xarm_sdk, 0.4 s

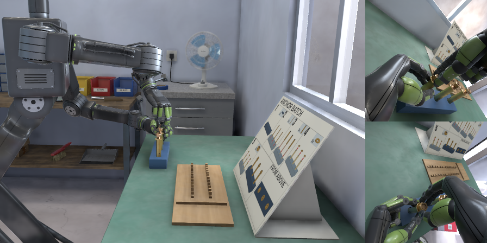R 437 19 115, -3 0 -100, 50 -86 -1, 13, tips 13 33 124, 24 60 125, 6 62 126, -9 40 61, -21 39 55. L 439 21 79, -14 -98 -14, -99 14 0, 11, tips 15 -32 124, 23 -58 125, 6 -59 125, -10 -43 56, -22 -41 51. Base. Camera 187 -1312 441, 24 94 -23, 97 -24 2
right.set_servo_cartesian([437.4, 19.1, 115.0, -179.5, 1.4, 30.2])
right.set_gripper_position(115)
right.move_thumb(12.6, 33.3, 124.1)
right.move_index(23.9, 60.3, 125.5)
right.move_middle(6.4, 62.2, 125.7)
right.move_ring(-9.4, 39.7, 60.8)
right.move_little(-20.6, 39.4, 54.7)
left.set_servo_cartesian([439.1, 20.9, 78.7, 179.5, -81.8, -97.6])
left.set_gripper_position(101)
left.move_thumb(15.0, -32.2, 124.3)
left.move_index(23.5, -58.0, 125.4)
left.move_middle(6.4, -59.1, 125.4)
left.move_ring(-10.1, -42.6, 55.9)
left.move_little(-21.8, -41.3, 51.1)
base.move(0.0, 0.0, 0.0)

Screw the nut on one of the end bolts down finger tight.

right.set_servo_cartesian([437.7, 20.0, 114.4, -180.6, 1.9, -18.4])
right.set_gripper_position(0)
right.move_thumb(18.5, 54.4, 117.1)
right.move_index(21.6, 49.5, 121.5)
right.move_middle(5.2, 51.1, 120.5)
right.move_ring(-10.4, 40.6, 56.9)
right.move_little(-20.9, 40.4, 52.0)
left.set_servo_cartesian([438.5, 21.3, 76.7, 179.1, -81.6, -97.2])
left.set_gripper_position(0)
left.move_thumb(14.6, -50.1, 118.4)
left.move_index(22.4, -48.3, 121.7)
left.move_middle(5.5, -50.7, 121.4)
left.move_ring(-10.5, -42.1, 55.7)
left.move_little(-21.4, -41.3, 50.9)
